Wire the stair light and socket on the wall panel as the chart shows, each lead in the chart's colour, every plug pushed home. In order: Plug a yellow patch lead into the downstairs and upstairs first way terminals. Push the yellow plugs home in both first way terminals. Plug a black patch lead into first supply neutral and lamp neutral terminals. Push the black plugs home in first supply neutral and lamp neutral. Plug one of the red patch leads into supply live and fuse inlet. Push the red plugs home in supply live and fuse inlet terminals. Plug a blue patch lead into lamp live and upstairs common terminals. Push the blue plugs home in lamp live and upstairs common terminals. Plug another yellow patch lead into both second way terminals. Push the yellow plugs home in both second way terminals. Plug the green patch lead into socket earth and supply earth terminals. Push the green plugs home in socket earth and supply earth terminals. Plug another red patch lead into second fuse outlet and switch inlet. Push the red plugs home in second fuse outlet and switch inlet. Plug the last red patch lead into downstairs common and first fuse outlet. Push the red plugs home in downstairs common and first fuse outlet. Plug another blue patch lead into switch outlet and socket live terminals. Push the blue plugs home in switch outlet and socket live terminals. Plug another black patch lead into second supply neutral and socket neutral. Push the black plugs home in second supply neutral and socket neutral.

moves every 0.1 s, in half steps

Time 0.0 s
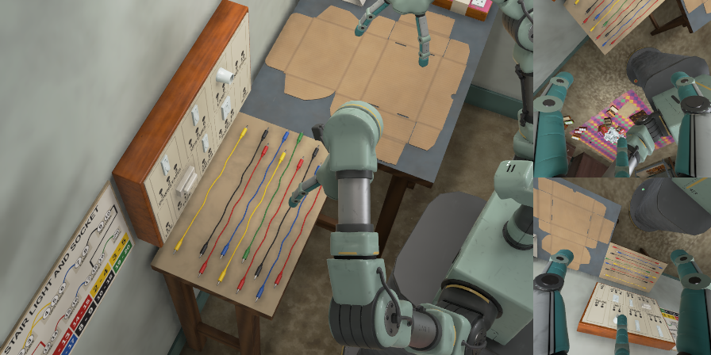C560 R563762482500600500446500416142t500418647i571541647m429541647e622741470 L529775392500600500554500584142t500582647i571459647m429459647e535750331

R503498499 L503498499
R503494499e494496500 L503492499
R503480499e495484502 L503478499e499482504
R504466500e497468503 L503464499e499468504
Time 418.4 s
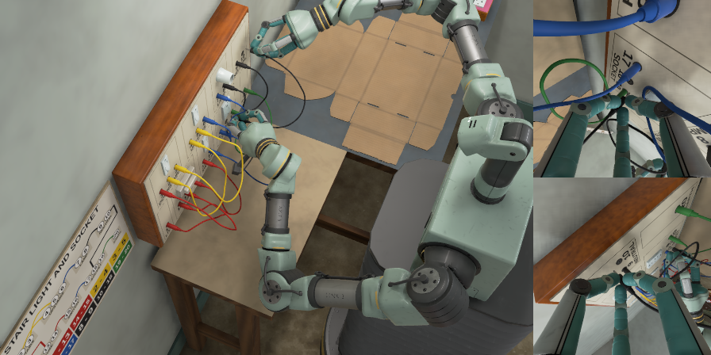C560 R491821520411536472540535415007t500487647i511504644m490503644e611814552 L480859494458542581412458476007t500514647i511496644m491496643e507867384

hold
R502498494
L501496496
hold
R501496496
hold
R501500496 L501498496
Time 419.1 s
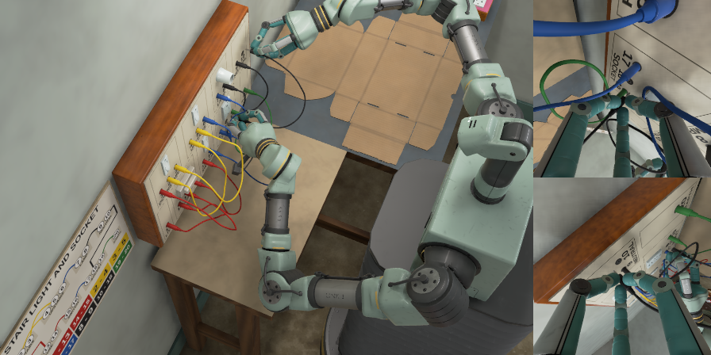C560 R491821520411536472540535415007t500487647i511504644m490503644e611814552 L480859494458542581412458476007t500514647i511496644m491496643e507867384

R501506496499500502500 L500504494501502498500
R500514496 L498508493
R500518496e496508499 L497512490499502497500
R500516496502500501500e496504499 L496510488499502497500e501506492
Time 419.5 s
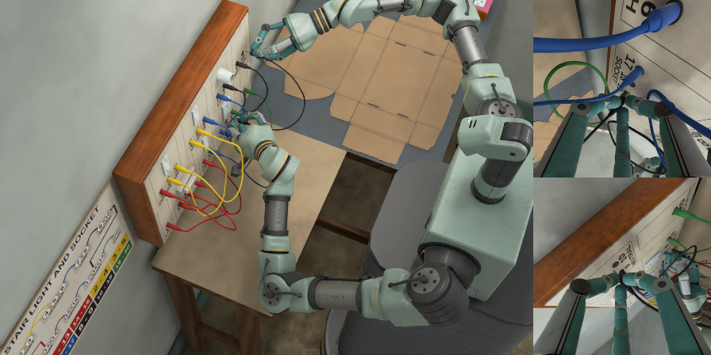C560 R491824520411535472540535415007t500487647i511504644m490503644e611816552 L480861493459542581412459477007t500514647i511496644m491496643e507868383

R498510495e494504500 L493506484
R497502497e492504499 L490500487
R494498498e490502498 L488496493
R494498500e490498498 L486496497
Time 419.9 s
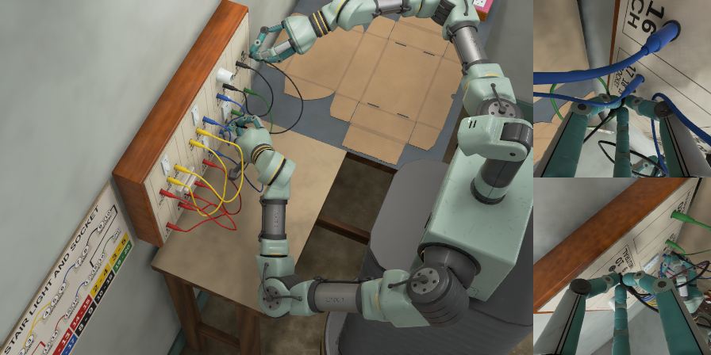C560 R490825520410535472540535415007t500487647i511504644m490503644e611816552 L478862492460543581411460477007t500514647i511496644m491496643e507868381

R492498499e486502499 L489498500
R492496499e488502497 L491496501
hold
hold
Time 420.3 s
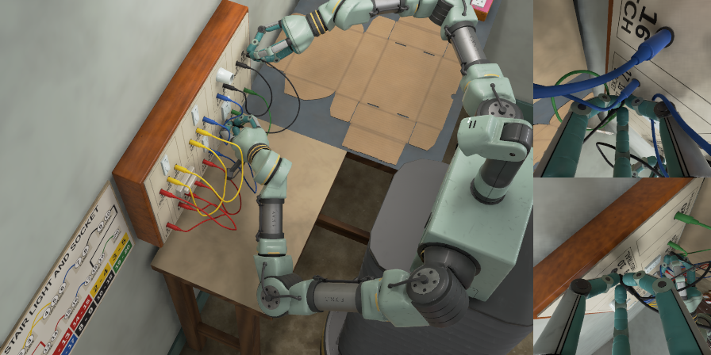C560 R489826520411535472540535416007t500487647i511504644m490503644e609816552 L476862492460543581411460477007t500514647i511496644m491496643e506868381

hold
hold
hold
hold
R499496497 L499498497
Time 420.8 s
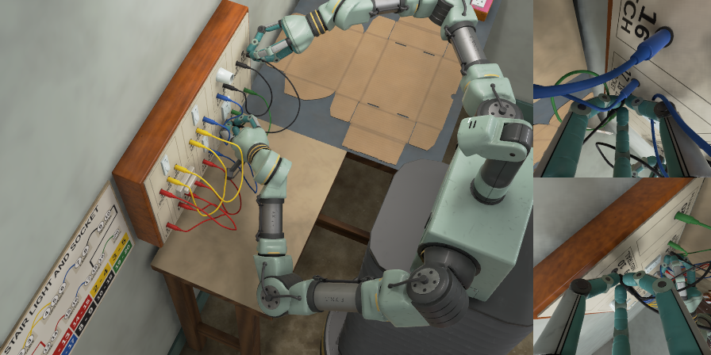C560 R489826520410535472540535415007t500487647i511504644m490503644e609816552 L476862492460543581411460477007t500514647i511495644m491496643e506868381

R496496499 L496498499
R494496500 L493498502
R492498499 L491496501
R491498501 L491498501
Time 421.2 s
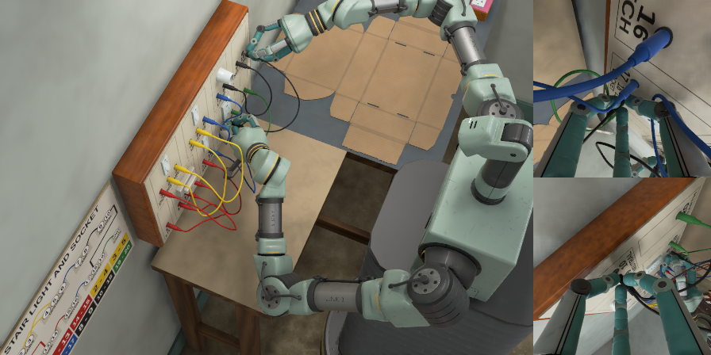C560 R488825521411535472540535416007t500488647i511504644m490503644e608816552 L475862492460543581411460478008t500514647i511495644m491495643e506867382

L491498501
hold
hold
hold
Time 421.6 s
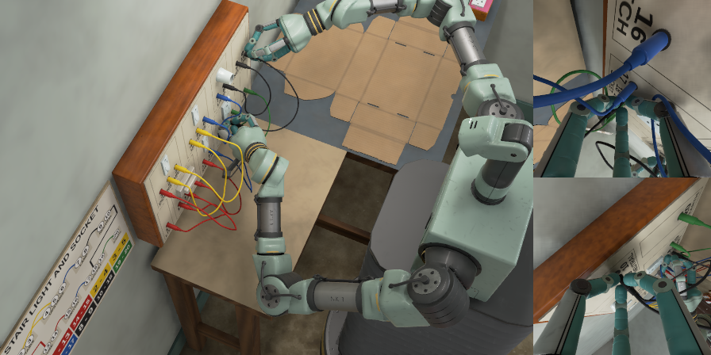C560 R487825521411535472540535416007t500488647i511505644m490504644e608816552 L475862493460543581411460478008t500514647i511494644m491495643e506867382

hold
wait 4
Rt500499500i495499498m505499498 Lt500506500i508496503m490495504
Rt500500501i499500500m501500500 Li509495503m488494504
Rt500498500i501501500m499501500 Lt500506500i510494503m486493504
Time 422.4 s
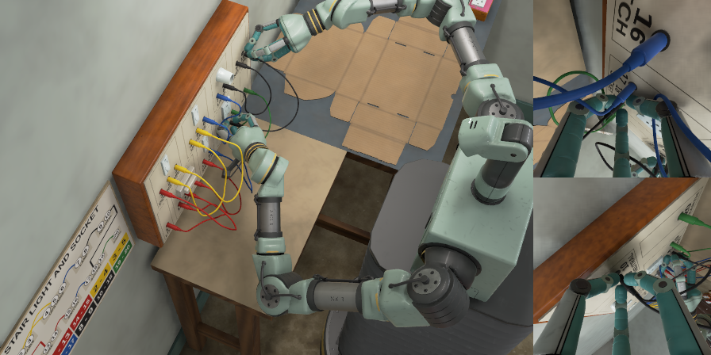C560 R487825521411535472540535416009t500487647i512505645m490504644e608816552 L474862493460543581411460478017t500515646i515491646m486492646e506867382

R499498497t500497500i502501500m498501500 Lt500506501i507496501m496498501
Rt500496500i503502500m497502500 Lt500507502i504498501m501500500
Rt500496500i503502500m497502500
Rt500495500 Lt500508503i500500501
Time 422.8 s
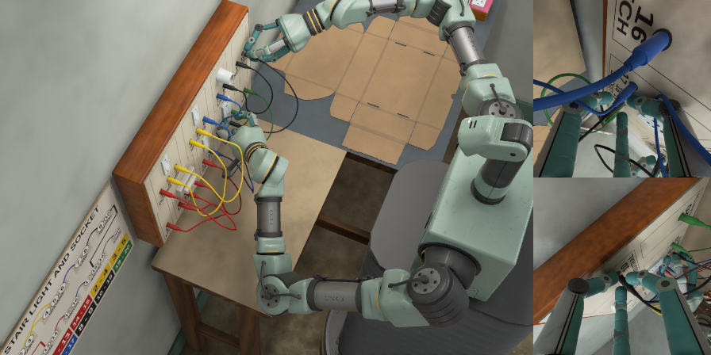C560 R487826521411535472540535416014t500485646i515507645m487505644e608816552 L475862493460543581411460478025t500516645i521488648m482489647e506867382

Ri500500499m499500500 Lt500508503i499501500m501501500
Rt500496501i498499500m501500500 Lt500509503i498501499
Rt500496501 L497496497i497502499
Rt500496502 Lt500510504i497502499
hold
